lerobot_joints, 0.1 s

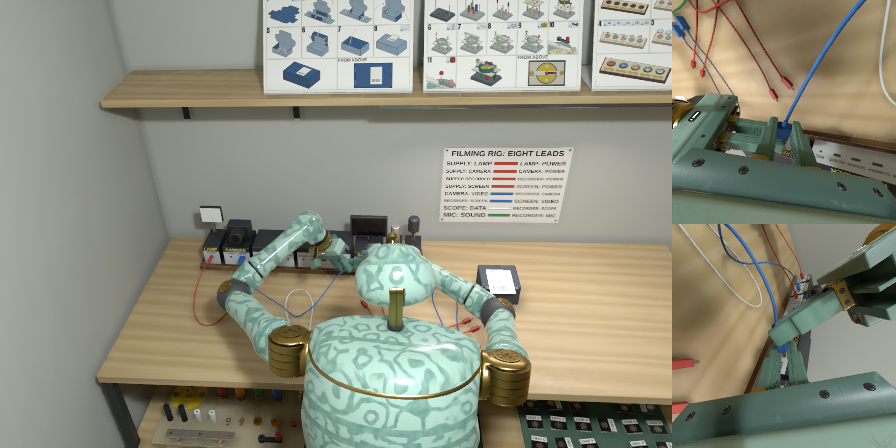R joints 86 6 -70 81 81 -42 98, 609 187 142, 31 87 -39, 15 36 92, 11. L joints 89 50 -55 100 124 -101 59, 584 204 144, 21 -46 -86, 36 85 -37, 19. Torso joints 188. Base. Camera -769 -91 1262, 80 19 -57, 20 -98 -4
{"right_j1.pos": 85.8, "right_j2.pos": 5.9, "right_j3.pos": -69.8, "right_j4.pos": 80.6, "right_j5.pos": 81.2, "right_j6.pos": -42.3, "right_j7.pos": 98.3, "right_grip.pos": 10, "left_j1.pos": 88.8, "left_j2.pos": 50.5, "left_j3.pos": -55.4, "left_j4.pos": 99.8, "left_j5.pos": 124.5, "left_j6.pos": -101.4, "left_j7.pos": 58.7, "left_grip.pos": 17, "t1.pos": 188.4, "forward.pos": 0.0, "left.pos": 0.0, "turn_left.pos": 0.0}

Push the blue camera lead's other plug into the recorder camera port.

{"right_j1.pos": 85.8, "right_j2.pos": 6.1, "right_j3.pos": -69.8, "right_j4.pos": 80.8, "right_j5.pos": 81.2, "right_j6.pos": -42.4, "right_j7.pos": 98.5, "right_grip.pos": 23, "left_j1.pos": 88.8, "left_j2.pos": 50.5, "left_j3.pos": -55.4, "left_j4.pos": 99.8, "left_j5.pos": 124.5, "left_j6.pos": -101.4, "left_j7.pos": 58.7, "left_grip.pos": 0, "t1.pos": 188.4, "forward.pos": 0.0, "left.pos": 0.0, "turn_left.pos": 0.0}
